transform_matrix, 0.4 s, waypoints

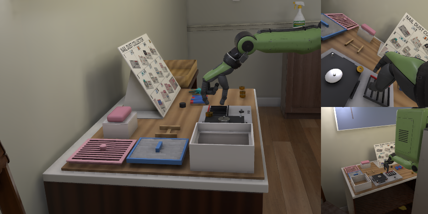R 532 -231 861, 0 2 -100, 97 -23 -1, 21, tips 15 21 124, 15 72 125, 6 43 75, -10 40 66. Base. Camera 681 1015 1238, 3 -95 -30, -100 -1 -6
matrix: 0.232 0.973 -0.004 0.532 0.973 -0.232 0.020 -0.231 0.019 -0.009 -1.000 0.861; gripper: 0.021; thumb: 0.015 0.021 0.124; index: 0.015 0.072 0.125; middle: 0.006 0.043 0.075; ring: -0.010 0.040 0.066
base: 0.000 0.000 0.000

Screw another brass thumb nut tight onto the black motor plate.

matrix: 0.593 0.805 -0.009 0.451 0.805 -0.593 0.016 -0.368 0.008 -0.016 -1.000 0.850; middle: 0.006 0.043 0.074
